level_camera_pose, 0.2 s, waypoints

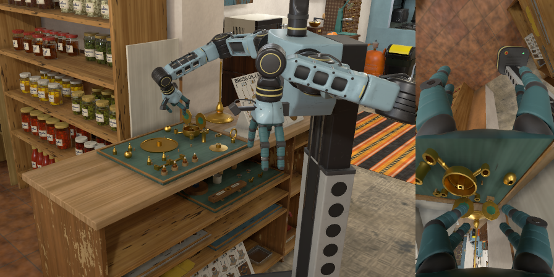R -123 612 1892, 27 79 55, -89 -1 45, 56, tips 19 -36 131, 19 36 131, -19 35 131, -19 -35 131. L 142 416 955, 0 100 0, -16 0 99, 112, tips 19 66 131, 19 -66 131, -19 -66 131, -19 66 131. Base. Camera 751, 1 37 93, 100 -1 0
R469653723527579555411499545056t500500500i500500500m500500500r500500500 L536604489500600500484500599112t500500500i500500500m500500500r500500500 B500500500

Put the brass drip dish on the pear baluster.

R461657707522579558407499536055r500501500
